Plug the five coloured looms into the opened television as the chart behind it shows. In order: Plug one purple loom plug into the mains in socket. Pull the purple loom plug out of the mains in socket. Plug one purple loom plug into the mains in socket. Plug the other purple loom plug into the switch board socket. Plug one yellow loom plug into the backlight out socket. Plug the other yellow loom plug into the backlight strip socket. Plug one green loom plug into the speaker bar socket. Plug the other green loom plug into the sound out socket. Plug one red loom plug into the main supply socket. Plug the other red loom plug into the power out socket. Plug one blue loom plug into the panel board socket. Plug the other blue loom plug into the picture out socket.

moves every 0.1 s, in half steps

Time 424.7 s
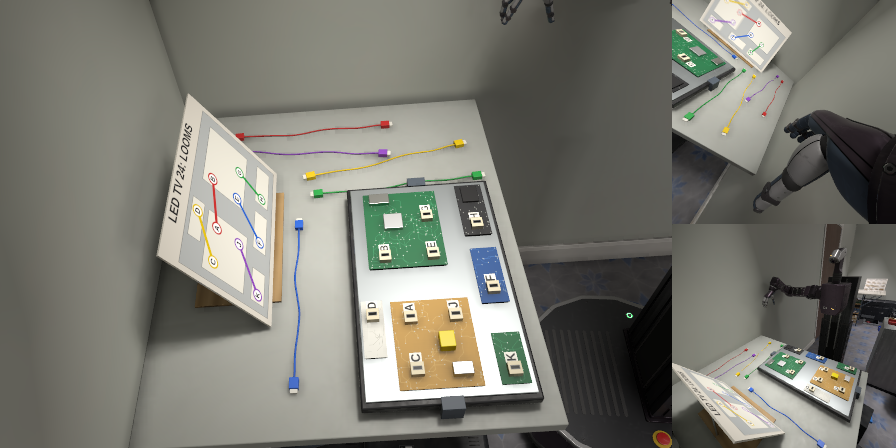C551 R594688542500600500400500508081t513490603i518589604m503590605r489590602l476588586e676674547

R499500498
Rm500499500
Ri498500500m500484499r500491501l500498501
Ri496500500m500463488r500464495l502480506
Ri496500500m501452468r502446473l505455497
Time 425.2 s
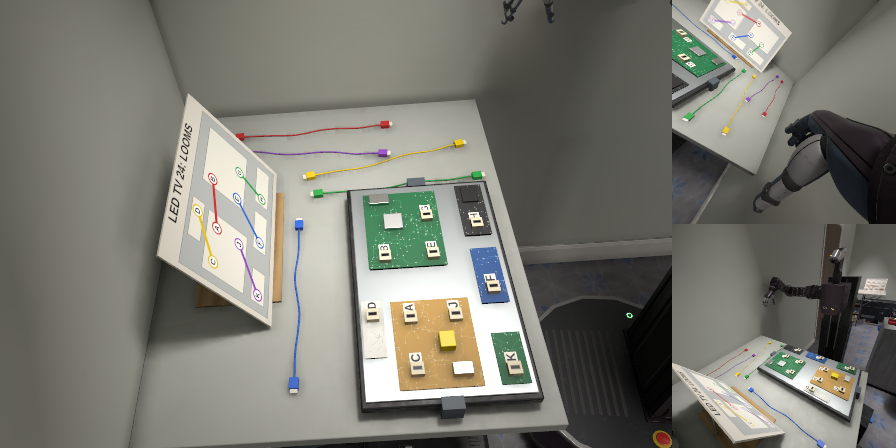C551 R594688542500600500400500508074t513490603i515589604m503563600r489567602l477577590e676674547

Ri497500500m502463463r502455456l506448474
Rm502483472l504466460
Rr501496480l502488467
Rm500498494l500499487
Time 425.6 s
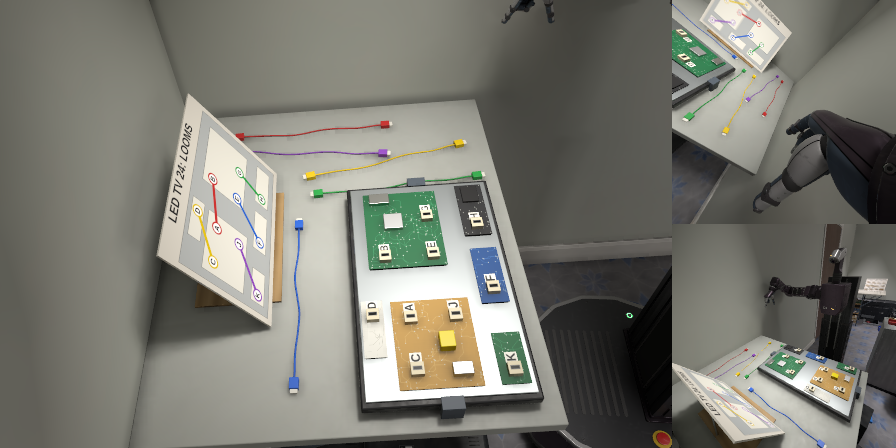C551 R594688542500600500400500508061t513489603i513589604m505537566r492533560l482532553e676674547

Rt500501500i500499500m500500496r500501495l500500495
R501496498t500512501i500489501
R501494498t500512501i500487501
R499494498t500515501i500485501
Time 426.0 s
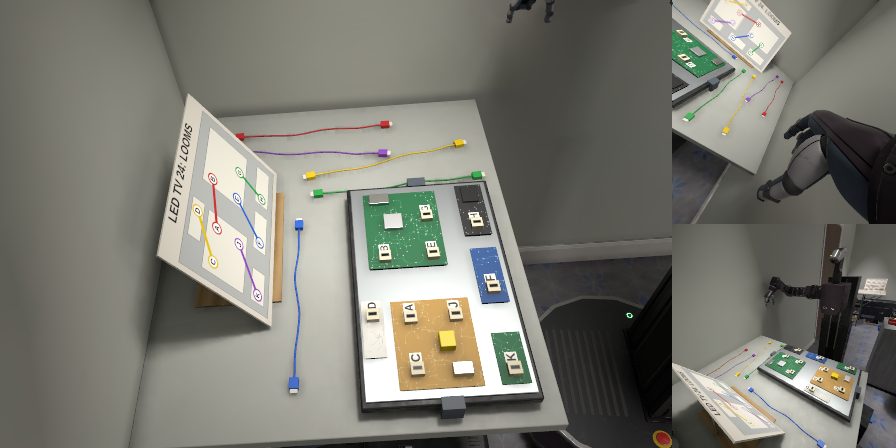C551 R594688542500600500400500508045t513500604i513577605m505537563r492534555l482532550e676674547

Rt500512500i500487500
Rt500513500i500487500
Rt500504500i500495500
Rt501518498i501484498m500500498r500500499l500501499
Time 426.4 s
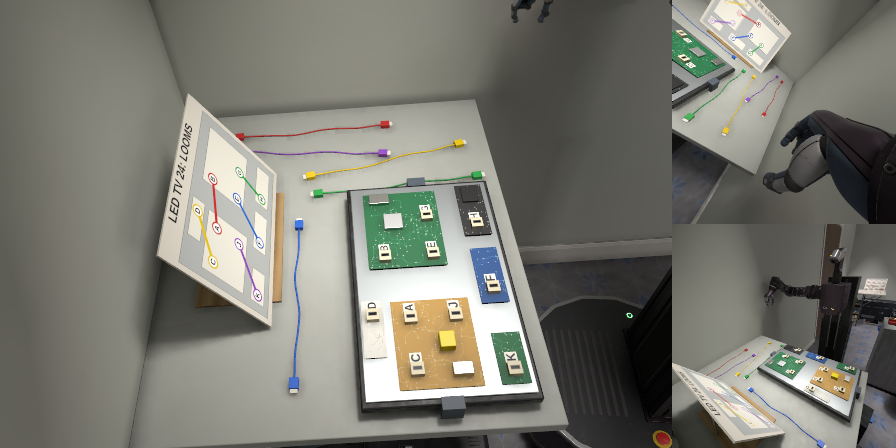C551 R594687542500600500400500509027t513512605i513565605m505537563r492534555l482532550e676674548

Rt500502500i500496500m500500499r500500501l500501500
Rt500502500r500500501
Rt500509498i500491498r500500499
R499498496t499501500i499502500m500500501r500500499
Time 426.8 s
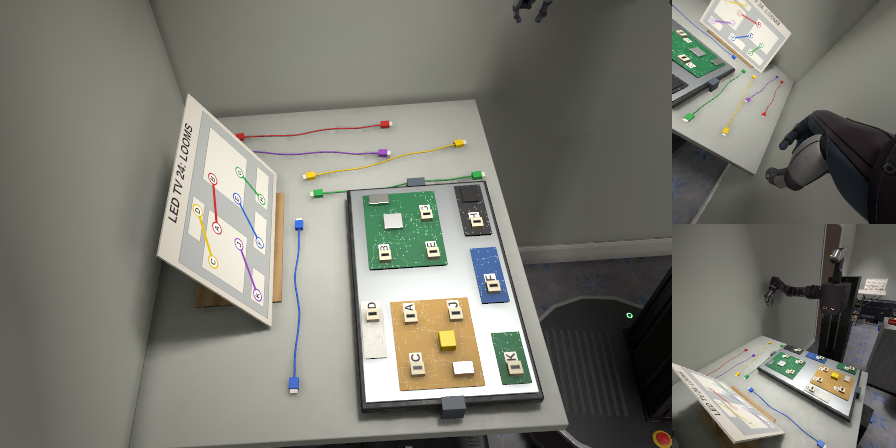C551 R594687542500600500400500508013t513521604i513555604m505537562r492534555l482533550e676674548

Rr500500499
Rt500495501r500500501
hold
R499500498
R499498498
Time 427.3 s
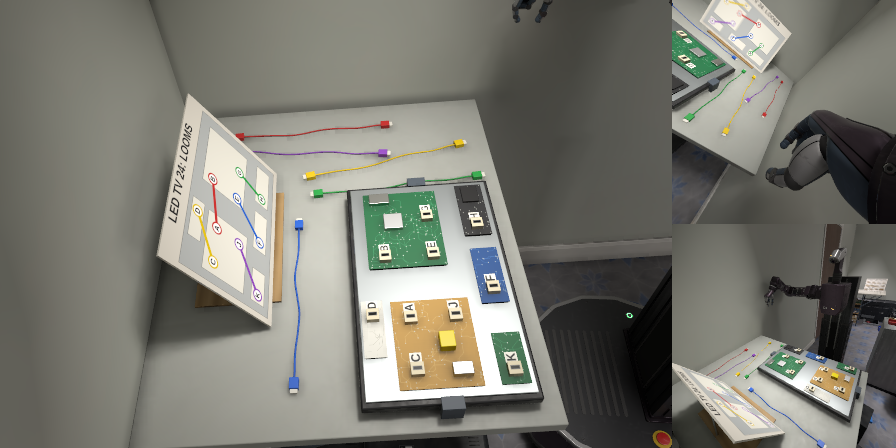C551 R594687541500600500400500508019t513518604i513561605m505537562r492534556l482533550e676674548

R499490498e504486499
R499476498e504472499
R501460498e504458499
R501448498e500452500
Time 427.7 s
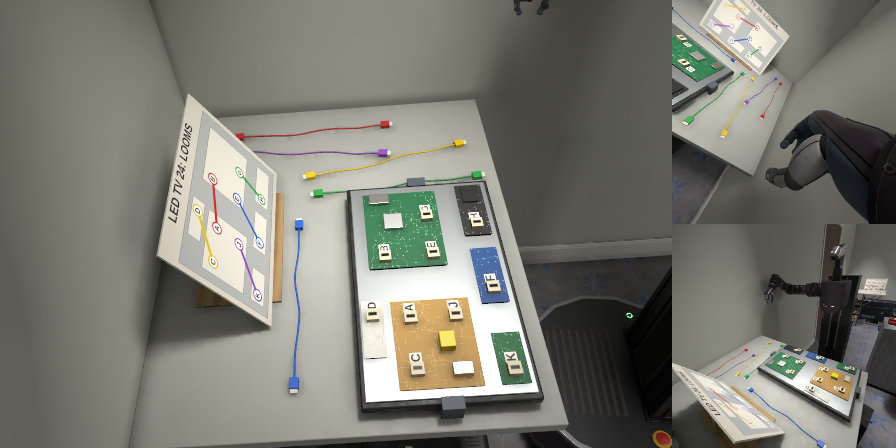C551 R594681541500600500400500508019t513518604i513561605m505537562r492534556l482533550e676669548

R499438498e498448501
R499444498e498450501
R499456498e500460500
R499460498e500462500
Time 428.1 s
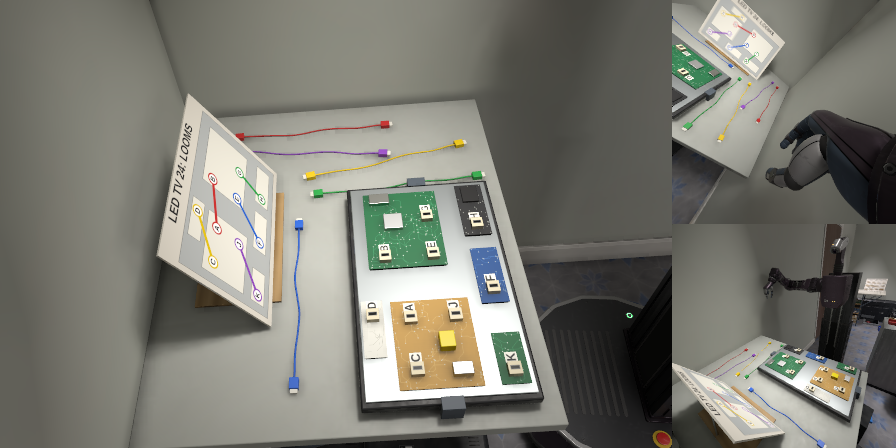C551 R594670541500600500400500508019t513518604i513561605m505537562r492534556l482533550e675658548

R499462498e502464499
R501460496e502460499
R501460496e502458499
R499466498e507458498
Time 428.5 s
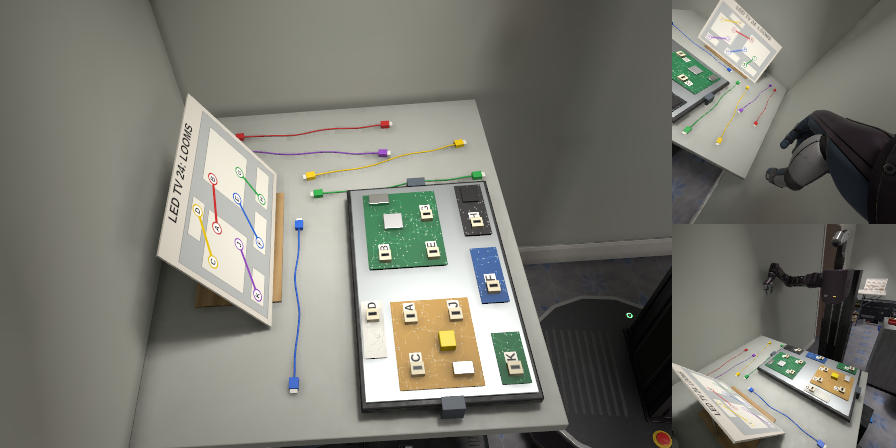C551 R594662541500600500400500508019t513518604i513561605m505537562r492534556l482533550e676650548

R499482498e502474499
Re504492499
hold
hold
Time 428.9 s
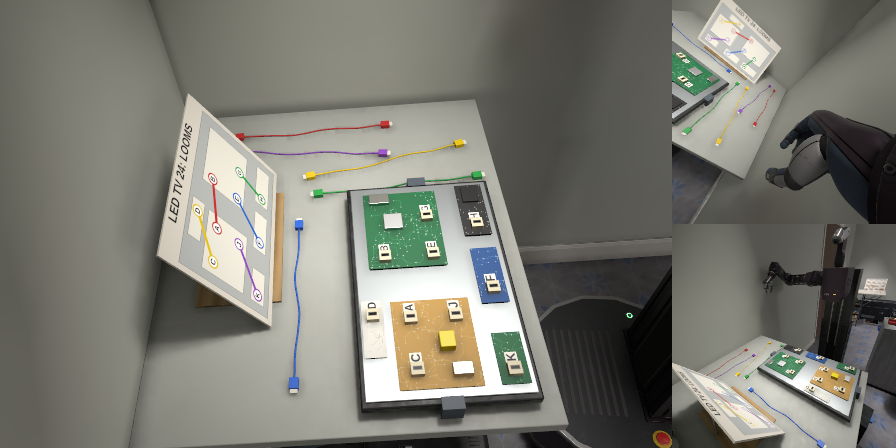C551 R594661541500600500400500508019t513518604i513561605m505537562r492534556l482533550e676647547

hold
hold
R499498498 B500501504
B499502513
B499503524
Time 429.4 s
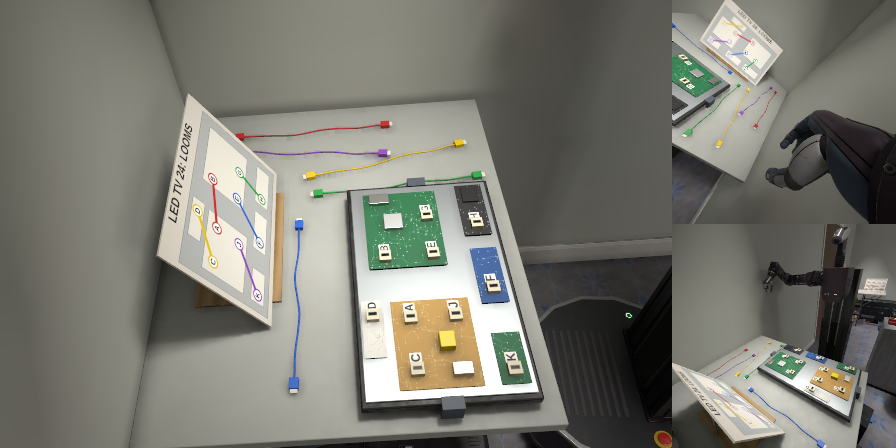C551 R590661538500600500400500505019t513518604i513561605m505537562r492534556l482533550e672647547

B498504536
B497505546
B497507555
B497508563
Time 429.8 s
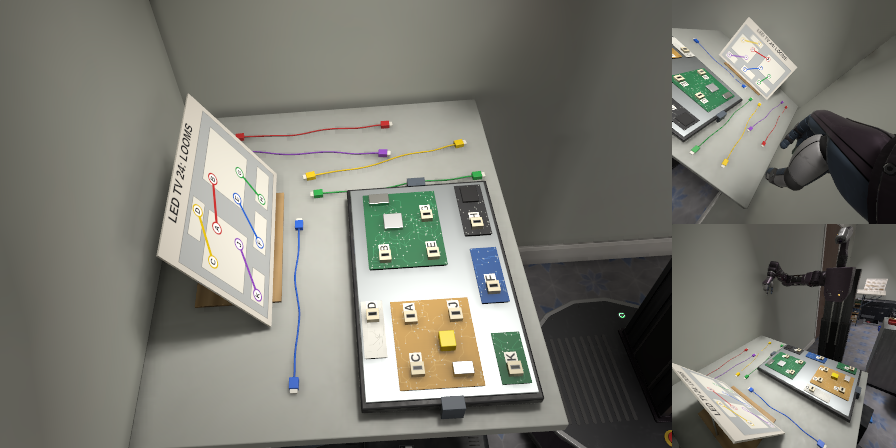C551 R578661524500600500400500492019t513518604i513561605m505537562r492534556l482533550e660647544

B496509569
B495509576
B495510579
B495510580
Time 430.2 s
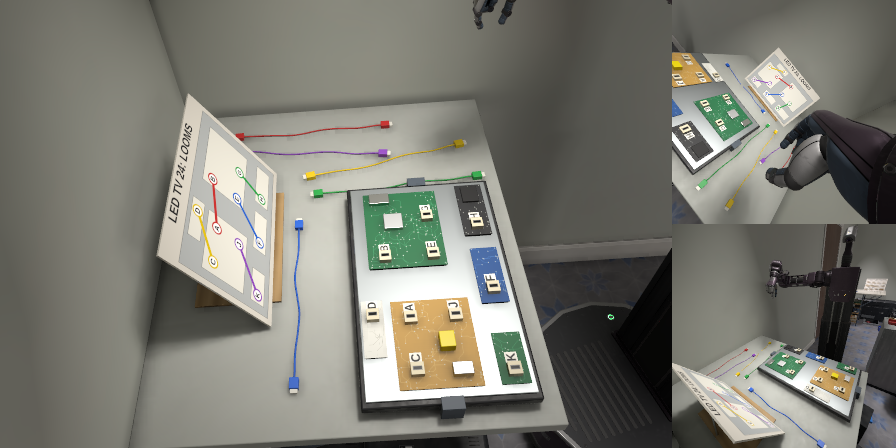C551 R561661496500600500405500470019t513518604i513561605m505537562r492534556l482533550e638647535

B495510580
B495510580
B495510578
B496509574
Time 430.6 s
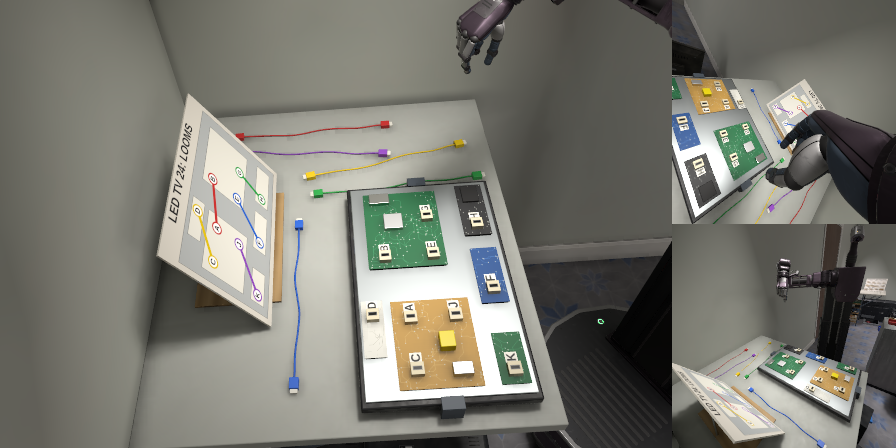C551 R551661464500600500414500449019t513518604i513561605m505537562r492534556l482533550e616647519

B496508569
B496507562
B497507553
B498506544
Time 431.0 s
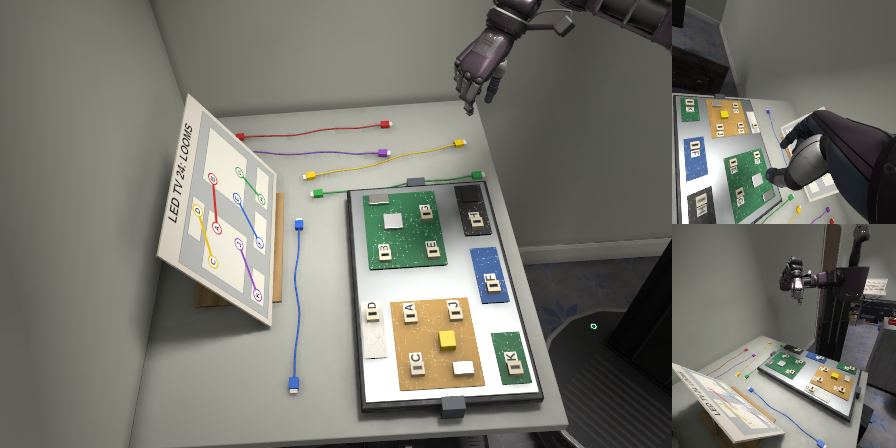C551 R548661439500600500424500435019t513518604i513561605m505537562r492534556l482533550e602647504

B498504532
B499502522
B499501511
B499497505
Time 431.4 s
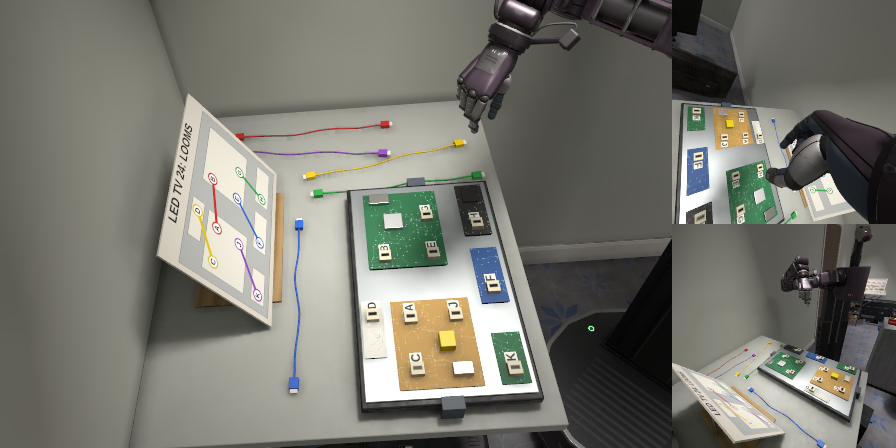C551 R548661431500600500428500431019t513518604i513561605m505537562r492534556l482533550e598647497

B498488508
B497476516
B495464523
B494456528
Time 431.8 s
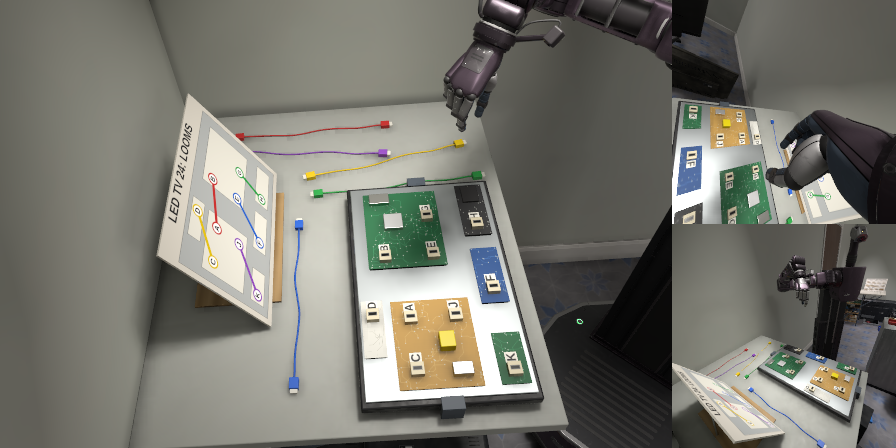C551 R541661433500600500432500427019t513518604i513561605m505537562r492534556l482533550e589647501

B493450533
B493448535
B493449534
B493452532
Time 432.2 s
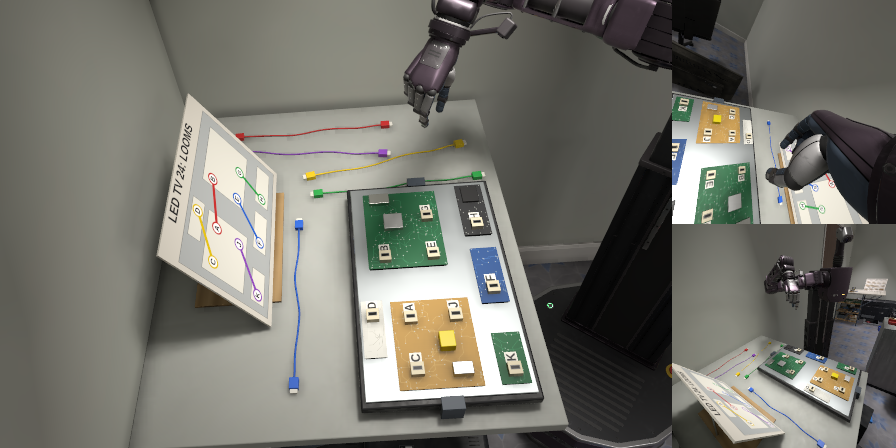C551 R527661437500600500439500421019t513518604i513561605m505537562r492534556l482533550e568647509

B494458528
B495466523
B497476516
B498487509
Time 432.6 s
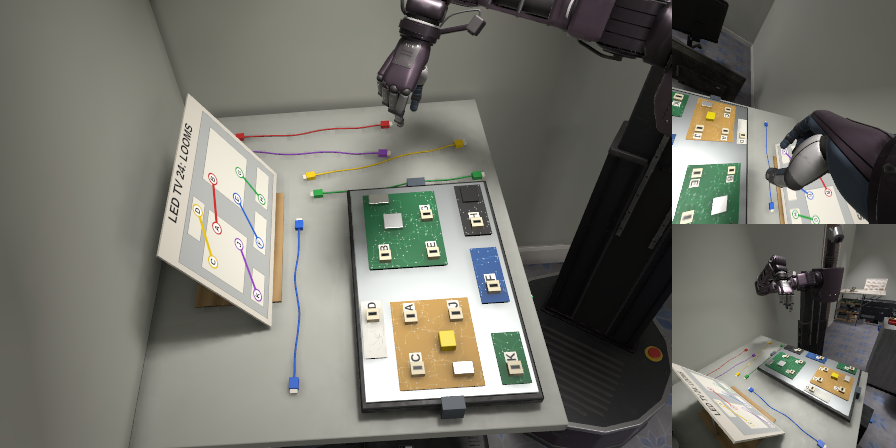C551 R518661438500600500444500417019t513518604i513561605m505537562r492534556l482533550e553647512

hold
hold
hold
hold
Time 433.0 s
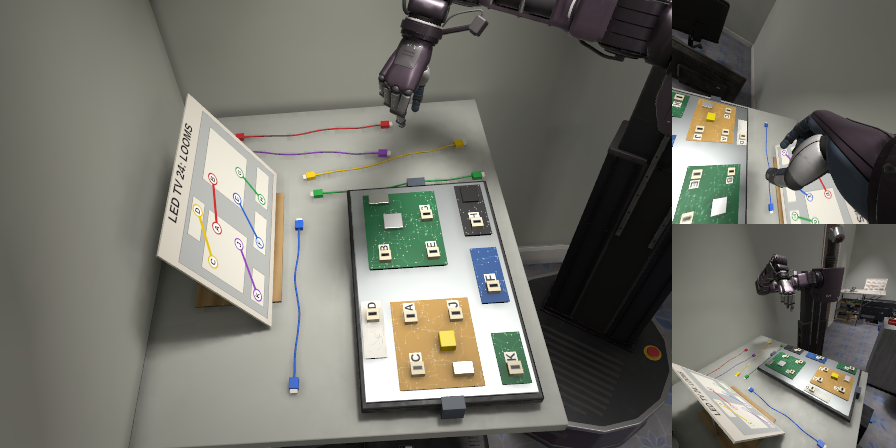C551 R519661437500600500445500417019t513518604i513561605m505537562r492534556l482533550e552647512

hold
hold
hold
hold
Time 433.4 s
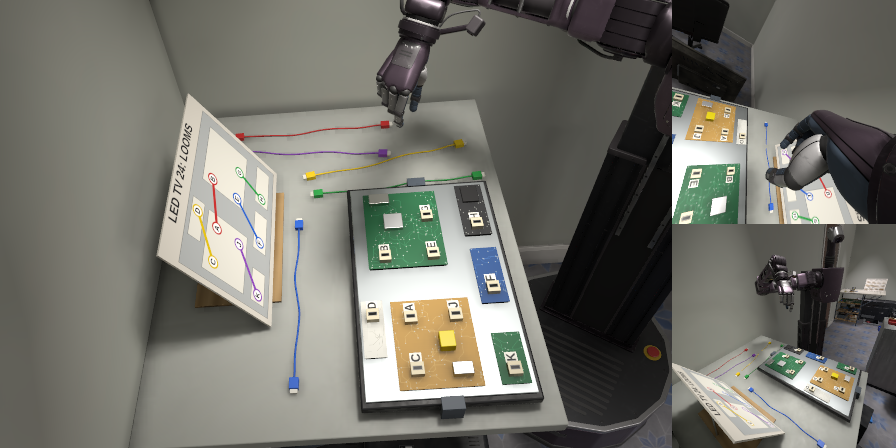C551 R518661437500600500444500417019t513518604i513561605m505537562r492534556l482533550e552647513

hold
R501500498
R501504496501502498500
R502510494500502494500
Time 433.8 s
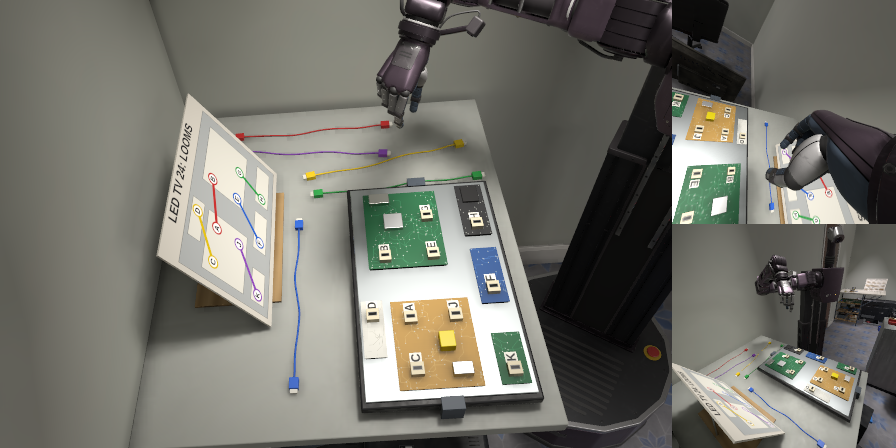C551 R518662437501600500444501417019t513518604i513561605m505537562r492534556l482533550e552647513

R500514492500504492500
R500518492499506489500e497508495
R501522490500506487500e494510492
R502526488500508485500e493512489
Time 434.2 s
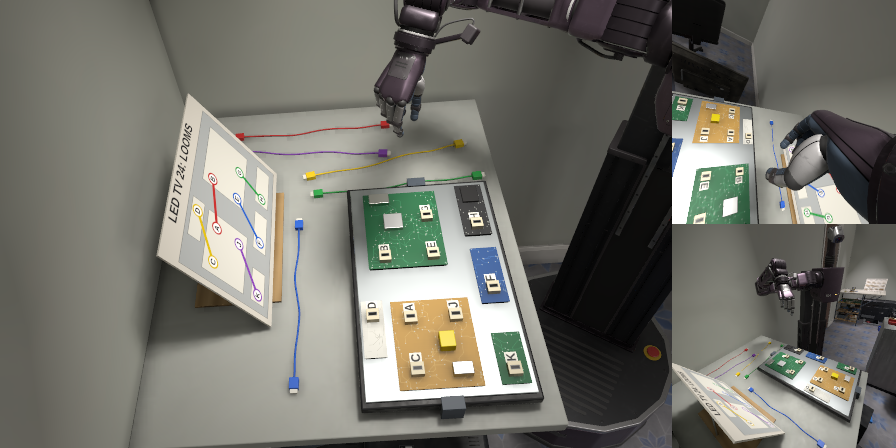C551 R518667435511599500440506420019t513518604i513561605m505537562r492534556l482533550e551648511

R502532486501510482500e491506489
R500532485501512482500e493508489
R502538486502512480500e491506487
R503540484503514478500e490508484
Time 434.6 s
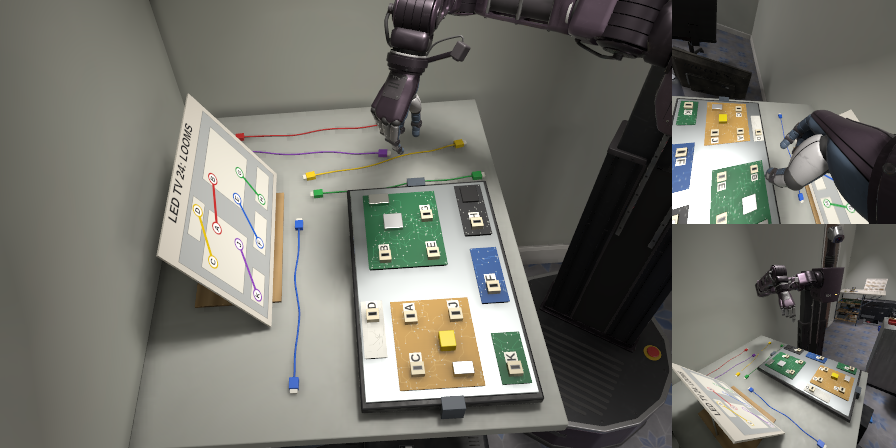C551 R518673433523597499436515425019t513518604i513561605m505537562r492534556l482533550e550649509

R503546484505516476500e489504486
R502546486507518477500e488502484
R502550488508520475500e490506484
R503550490509522476500e489506482
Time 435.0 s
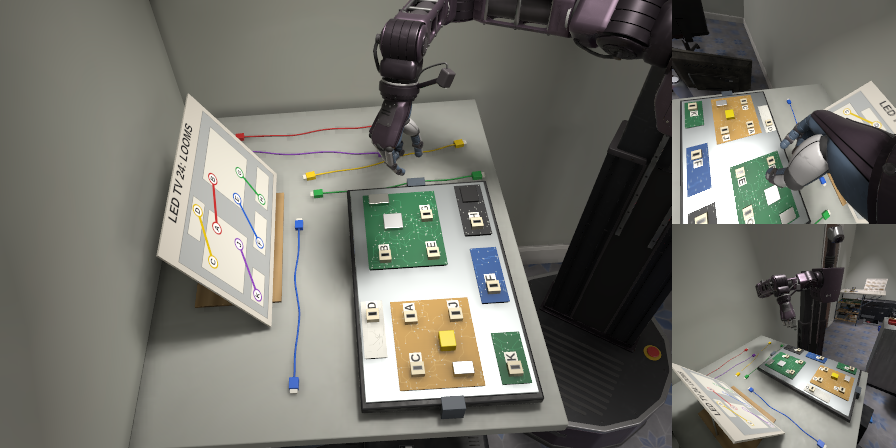C551 R519683431541591500430531435019t513518604i513561605m505537562r492534556l482533550e547650506

R502552492511522476500e489504482
R501556498513526477500e490502484
R499556504515528477500e490498484
R499556510519530479500e491496487
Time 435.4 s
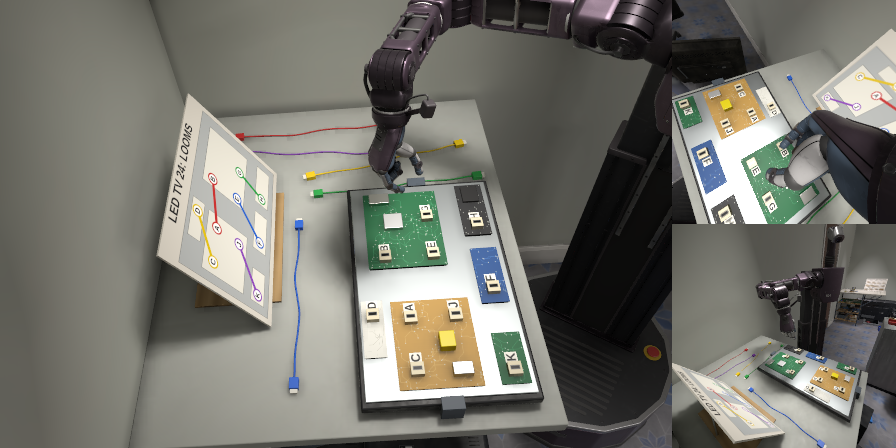C551 R519694431555583500427549453019t513518604i513561605m505537562r492534556l482533550e545650502

R498556514520532481500e491494487
R496556522522534484500e493492489
R493556531524536484500e491490487
R490554539525538487500e493490489
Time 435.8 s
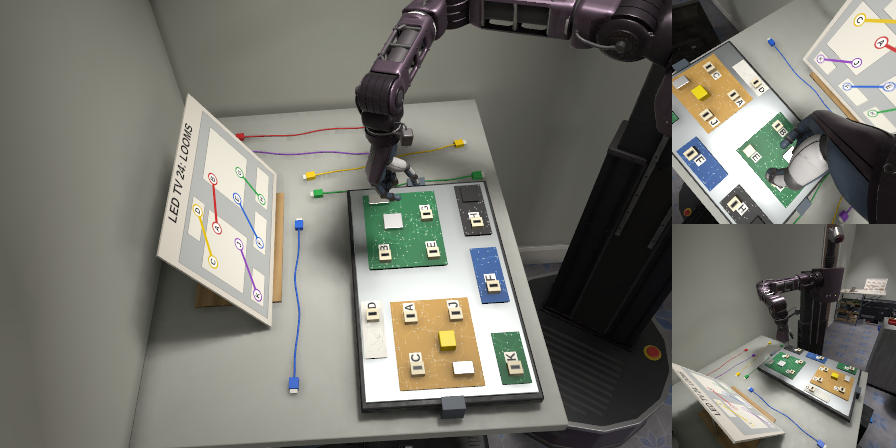C551 R518706436565576497425563480019t513518604i513561605m505537562r492534556l482533550e543648499

R488550547526540489500e497492495
R487548557526540491500e495488494
R487546565528542492500e498486499
R484544573529544494500
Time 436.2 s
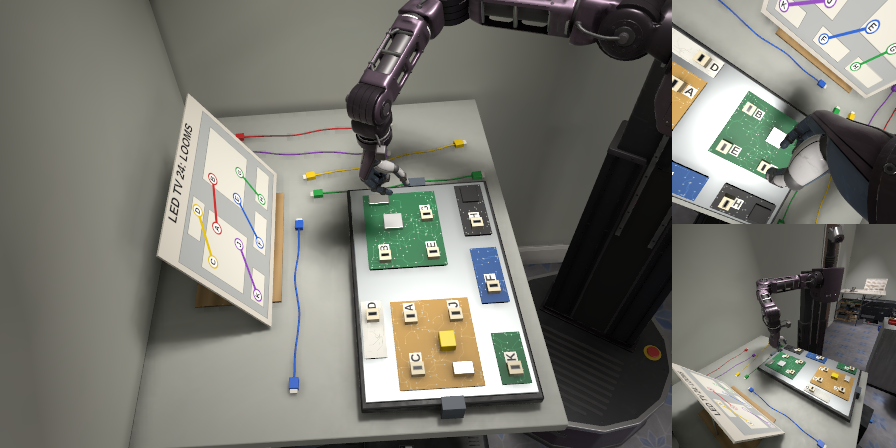C551 R515715448568572491429569515019t513518604i513561605m505537562r492534556l482533550e542645499

R485538579530544497500
R488536588530544499500
R489530593529544500500
R491526593529544502500
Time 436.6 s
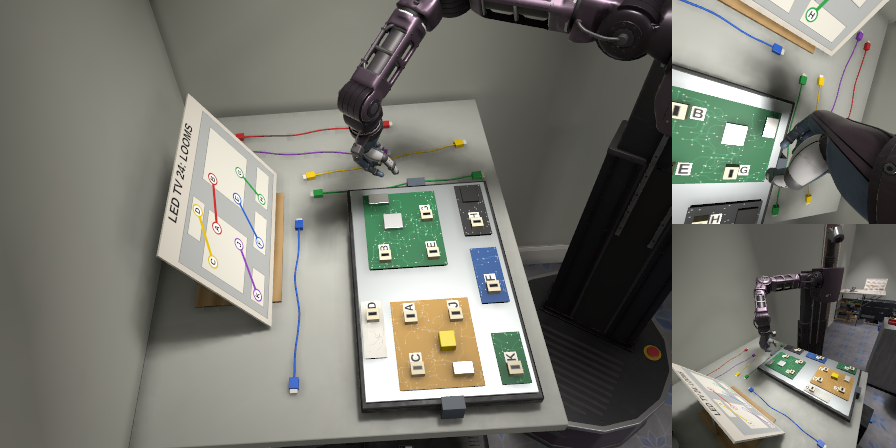C551 R511723466565574484440563550019t513518604i513561605m505537562r492534556l482533550e543642500

R494524596528544504500e503490509
R498520598528542504500
R502516599528542504500e508498515
R505514600528540504500
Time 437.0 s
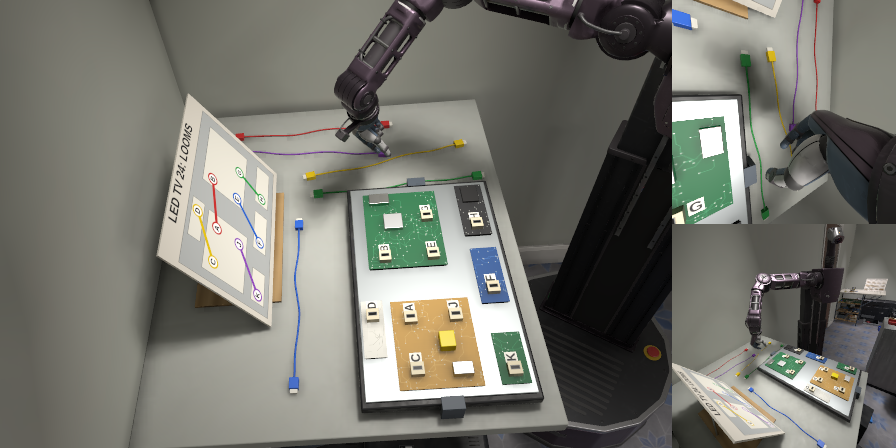C551 R510727486557579480459549577019t513518604i513561605m505537562r492534556l482533550e544639502

R509512595525538506500
R512510593525536506500e507500512
R515508588524534505500e511508520
R517506580522530504500
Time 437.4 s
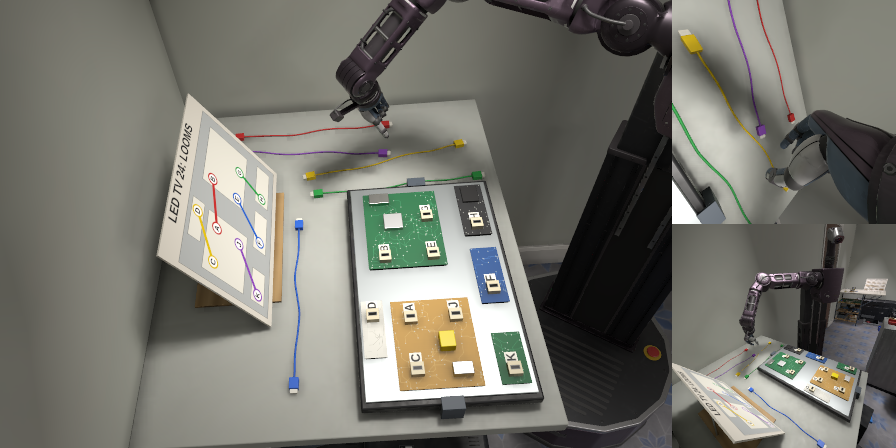C551 R512729505549585480479534592019t513518604i513561605m505537562r492534556l482533550e546639505

R521506577522528504500
R520504573520526504500e505506512
R520502565518524503500
R519502556516522503500
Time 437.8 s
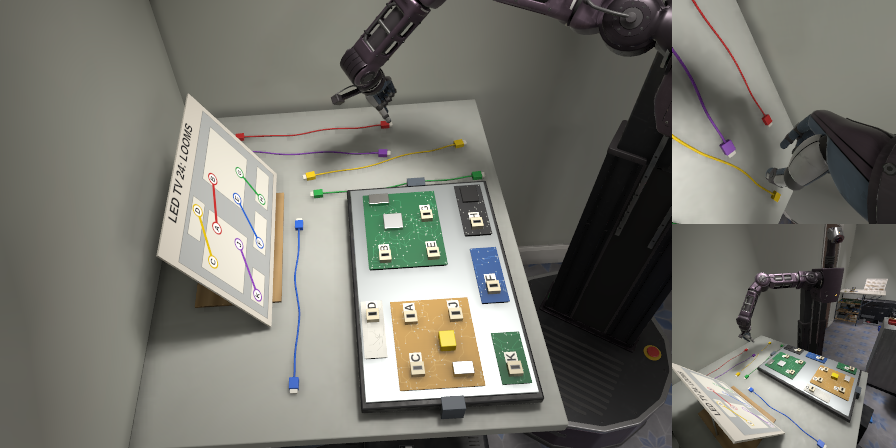C551 R515731520543589482496521598019t513518604i513561605m505537562r492534556l482533550e548639507

R520502550514518502500
R517500541512516502500
R515500534510512503500
R513500525508510502500
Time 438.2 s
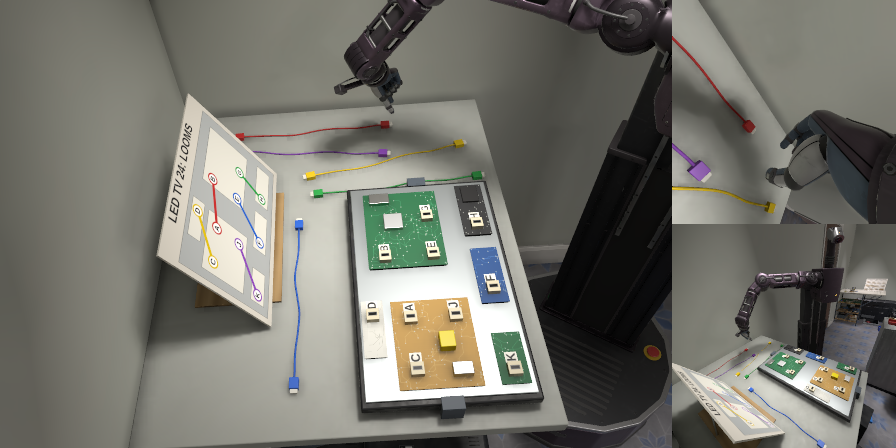C551 R518731529540590485506514599019t513518604i513561605m505537562r492534556l482533550e548639507

R511500518506506502500
R508498509504504499500
R503498503
Re508510509
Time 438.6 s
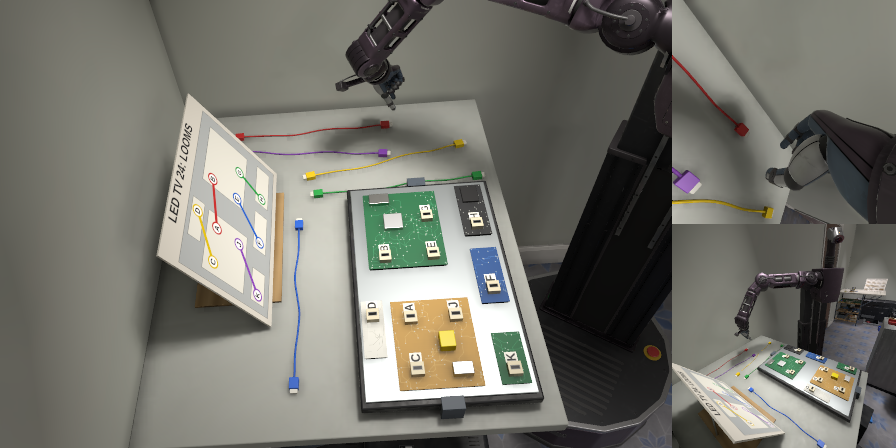C551 R519731531540591486509511599019t513518604i513561605m505537562r492534556l482533550e548639507

hold
hold
R502498499502500501500
R500500494
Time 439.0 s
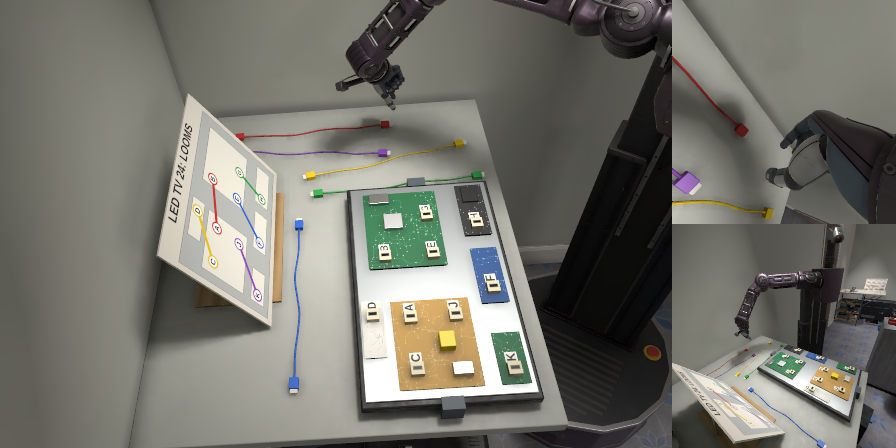C551 R519731531539591486509511599019t513518604i513561605m505537562r492534556l482533550e549640509

R494502484504498501500
R485506466508496502500
R473510446511496503500
R463518430512498502500
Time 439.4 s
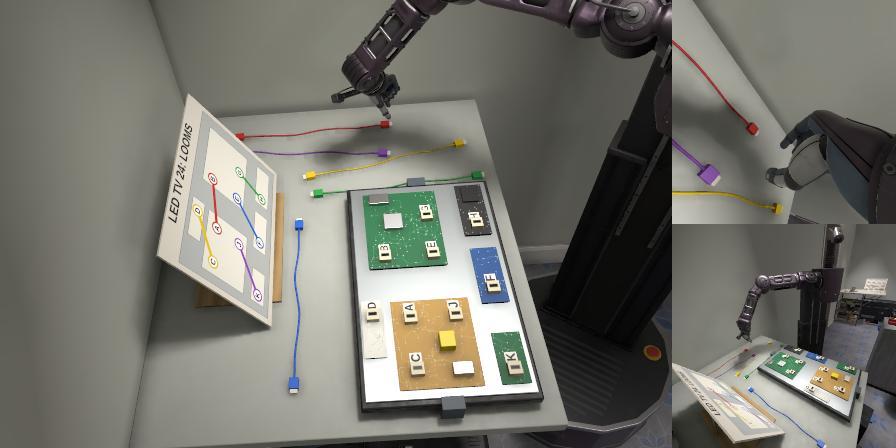C551 R515733523538592492506506600019t513518604i513561605m505537562r492534556l482533550e547642506

R465528435512502502500
R474536448510506501500
R486532471
R497522489
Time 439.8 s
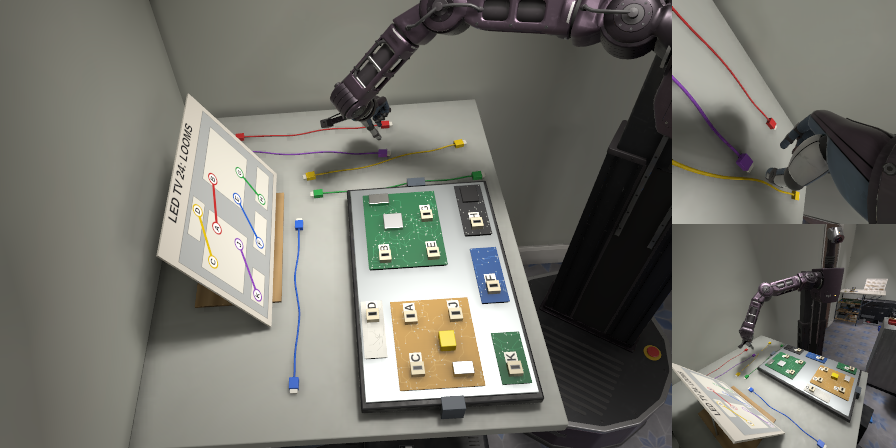C551 R510740515538593496509500600019t513518604i513561605m505537562r492534556l482533550e542652497

R501510498
R502502499
hold
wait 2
R502504499
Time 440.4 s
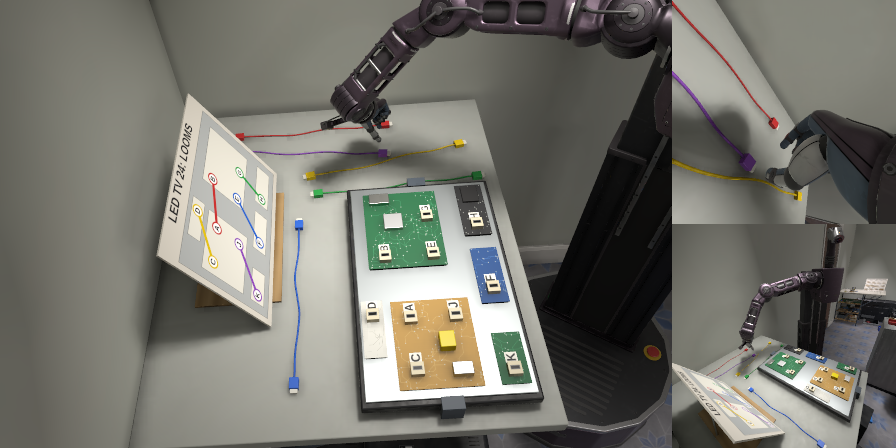C551 R510741515538593496509500600019t513518604i513561605m505537562r492534556l482533550e542653496

R503514497502500501500
R503528497504498501500
R504540495
R504548495504498499500
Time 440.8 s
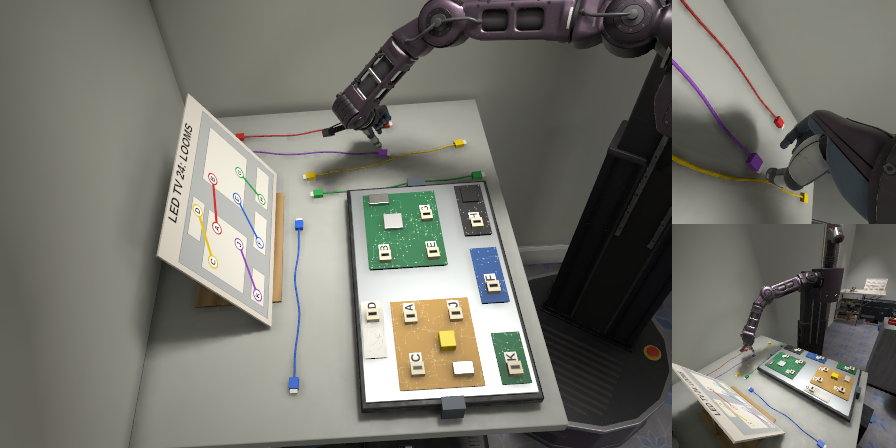C551 R510746515537593498508499600019t513518604i513561605m505537562r492534556l482533550e541657493

R504552495504498499500
R503544497504498501500
R503534497504498501500
R503520497502498501500
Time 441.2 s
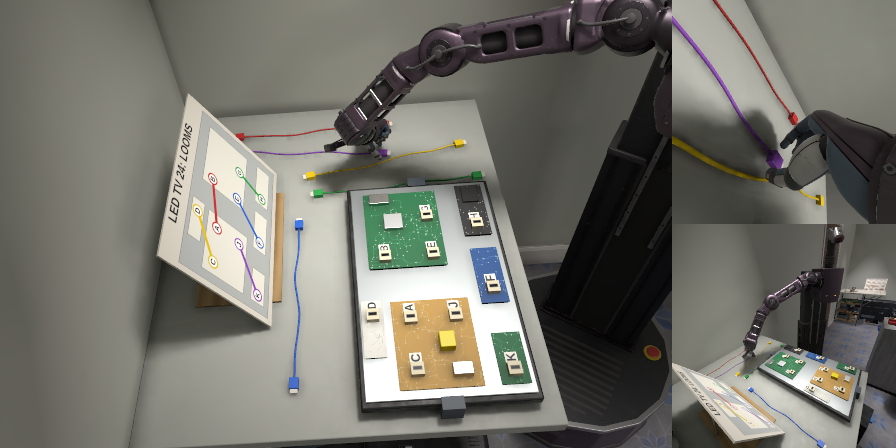C551 R510755514537593501507496600019t513518604i513561605m505537562r492534556l482533550e542668486

R503510497
R502502499
hold
hold
Rt500506500i500496500
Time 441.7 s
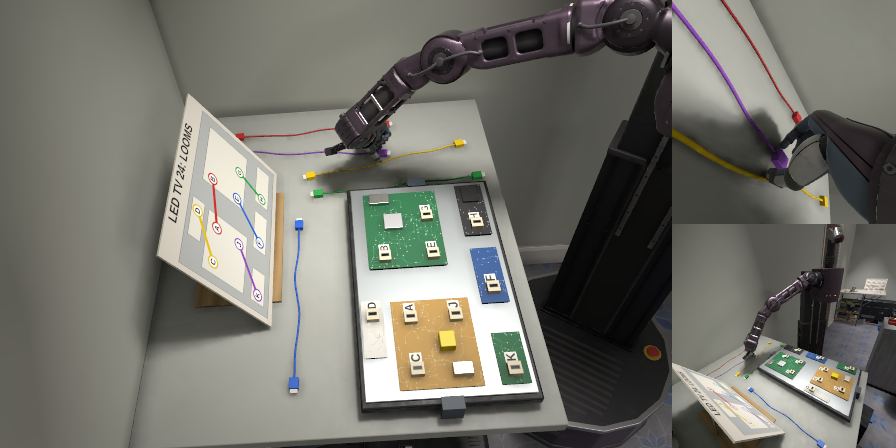C551 R510757514537593501507496600019t512517604i513561605m505537562r492534556l482533550e542669485

hold
Ri500496500
Rt501505500i500496500
Rt501504500i500496500
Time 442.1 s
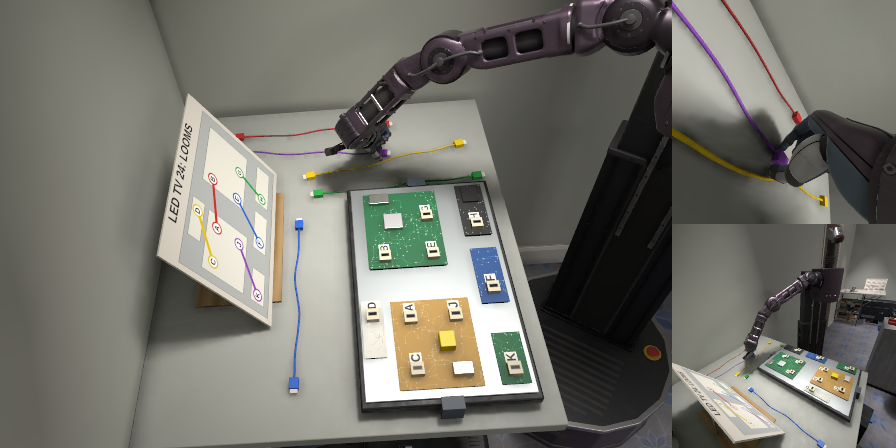C551 R510757514537593501507496600011t512523605i513556605m505537562r492534556l482533550e542669485

Rt501504500i500496500
Rt500505500i500496500
Rt500505500i500496500
Rt500502500i500499500
Rt501508498i501493498m500500499r500500499l501500499
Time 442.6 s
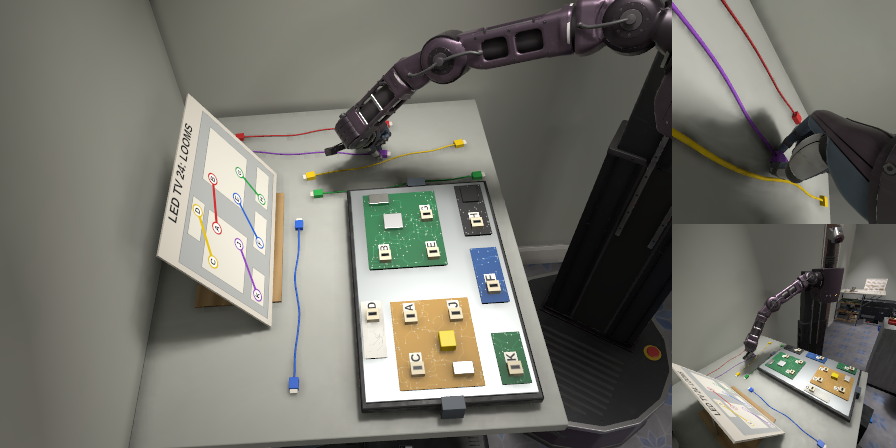C551 R510757514537593501507496600007t512526605i513554606m505537562r492534556l482533550e542669485

Rt502514495i502486495m500500497r500500497l501500498
Rt503518493i503483493
Rt502512496i502489496m500500497l500500498
Rt501507498i501494498m500500497r500500498l500500498
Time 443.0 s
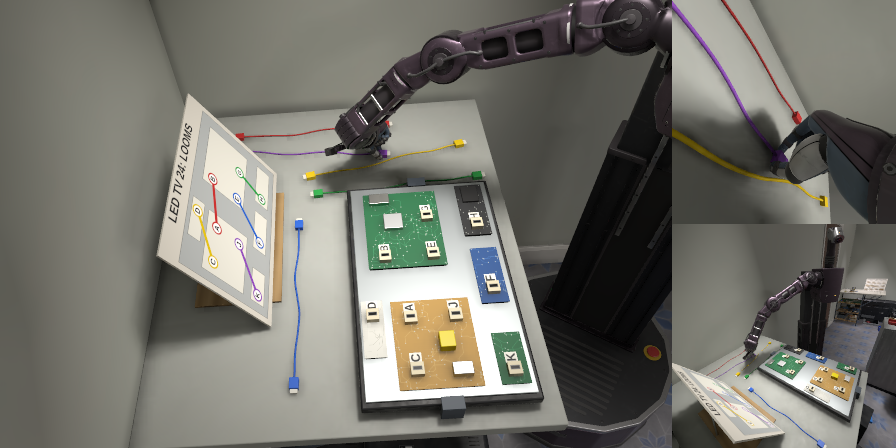C551 R510757514537593501507496600005t512527604i513552605m505537560r492534553l482533548e542669485

Rr500500498
Ri501493498m500500497r500500498l500500498
Rr500500498
hold
Rt502507498m500500498r500501498l500501498
hold
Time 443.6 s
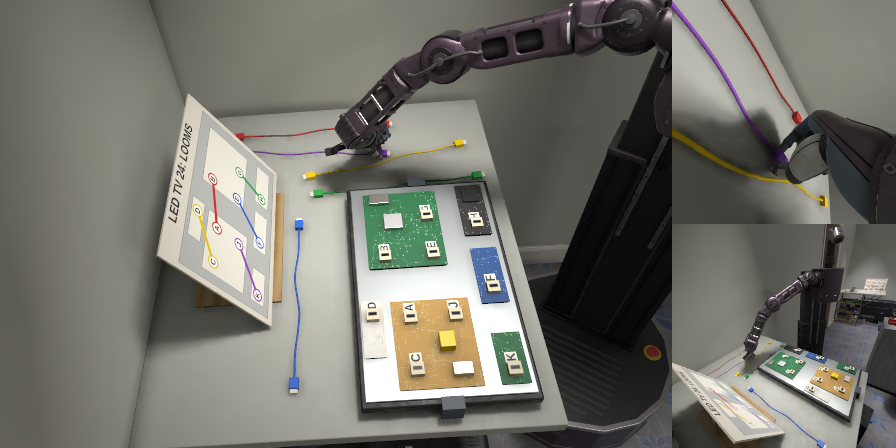C551 R510757514537593501507496600006t512527604i513553605m506537555r492534549l482534544e542669485

R504498499
hold
Rt501507498m500501499r500501499
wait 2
Rt501511497i502489497
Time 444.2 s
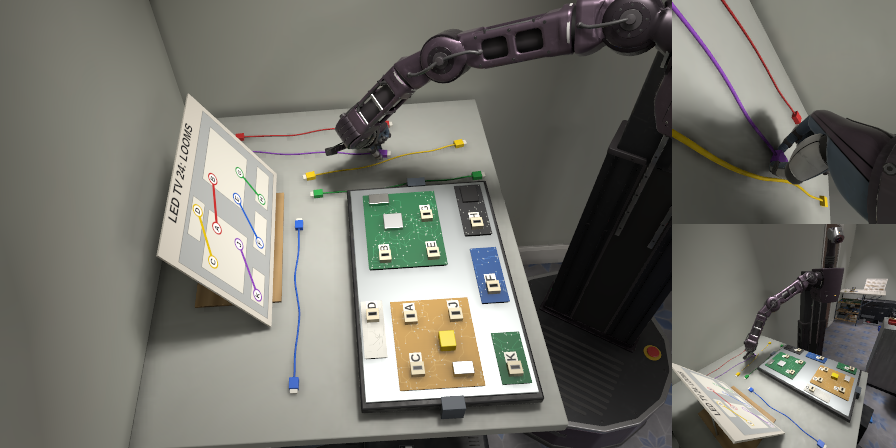C551 R510757514537593501507496600006t513527604i513553605m506538554r492535548l482534544e542669486

Rt501512496i502488496r500501499l500501499
Rt502513496i502487496m500500499
hold
hold
R502494499
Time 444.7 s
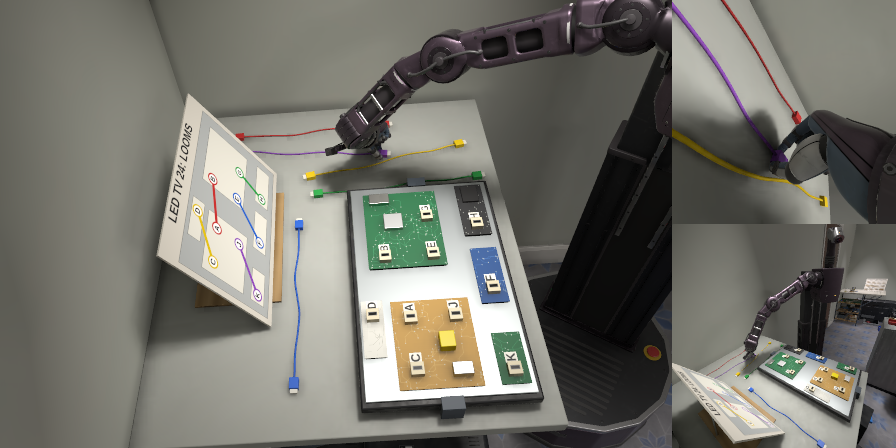C551 R511757514537593501507496600006t513527604i513552605m506538553r492536547l481535543e542669486

R502486499e499490496
R502472499e500476494
R503458497e499462496
R503446497e499450504
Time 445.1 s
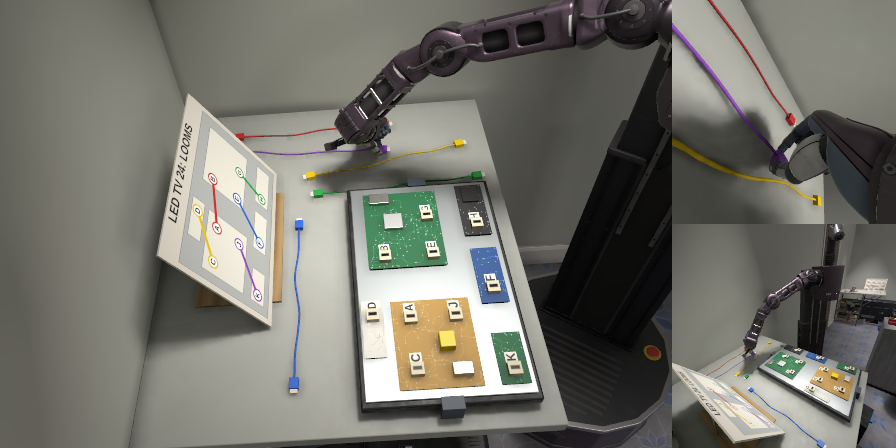C551 R510752514537593501507496600006t513527604i513552605m506538553r492536547l481535543e542664486

R502446499e498450506
R502454499e499458502
R502462499e501468498
R502462499e501470496
